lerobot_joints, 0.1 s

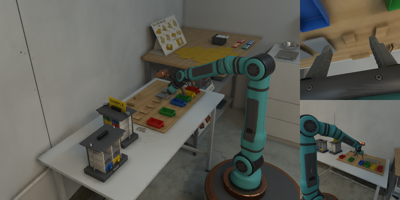R joints 38 -2 119 19 30 -30, 604 -376 85, 54 -21 -82, 37 93 1, 68. Base. Camera 350 1400 1045, 18 -86 -48, -98 -20 -2
{"j1.pos": 37.9, "j2.pos": -1.7, "j3.pos": 119.5, "j4.pos": 19.5, "j5.pos": 29.5, "j6.pos": -30.2, "grip.pos": 61, "forward.pos": 0.0, "left.pos": 0.0, "turn_left.pos": 0.0}

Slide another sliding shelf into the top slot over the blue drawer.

{"j1.pos": 43.7, "j2.pos": 2.3, "j3.pos": 115.9, "j4.pos": 24.6, "j5.pos": 30.7, "j6.pos": -39.5, "grip.pos": 61, "forward.pos": 0.0, "left.pos": 0.0, "turn_left.pos": 0.0}
